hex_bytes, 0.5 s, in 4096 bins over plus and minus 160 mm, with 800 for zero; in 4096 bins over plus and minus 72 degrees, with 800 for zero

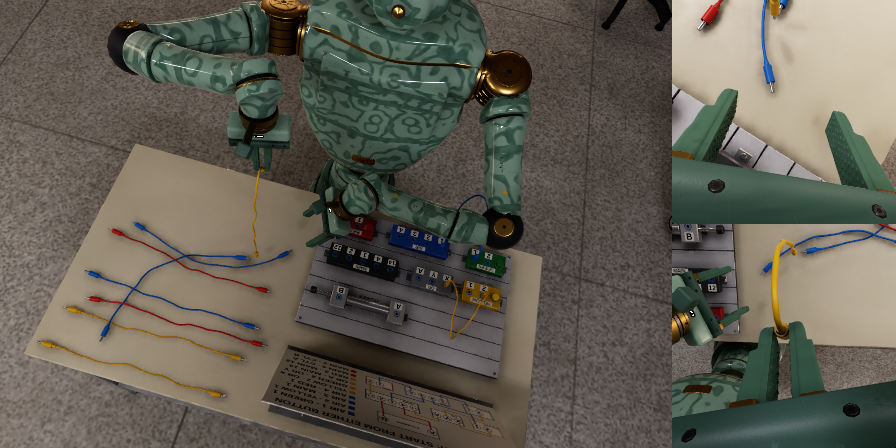R -71 875 534, 0 99 -13, -100 0 1, 10. L 36 1137 514, -57 82 -6, -12 0 99, 71. Base. Camera 2083, 8 90 42, 100 -9 0

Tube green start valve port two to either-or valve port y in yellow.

7A48A36DE7FA8007F7FFF77780A8EA80080080059E800800800
